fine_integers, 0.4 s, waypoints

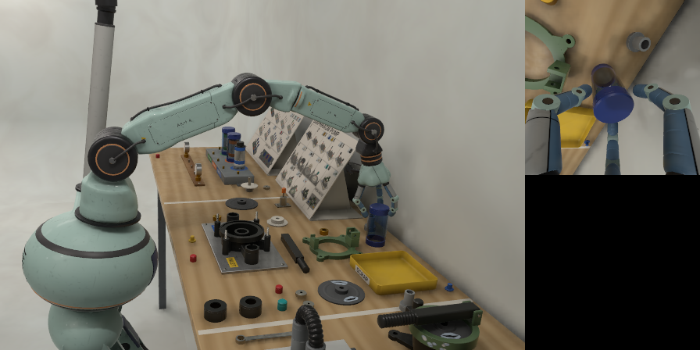R 721 -45 111, 26 -2 -97, 96 -6 26, 68, tips 0 -42 147, 36 21 147, -36 21 147. Base. Camera -11 -1300 641, 27 91 -30, 96 -27 5
72089,-4477,11055,21456,20088,2661,6786,0,-4181,14700,3643,2087,14676,-3611,2143,14676,0,0,0

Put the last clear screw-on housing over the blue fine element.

72083,-4478,11068,21455,20088,2660,5211,0,-3176,14707,2857,1675,14683,-2884,1673,14683,-2,3,-1
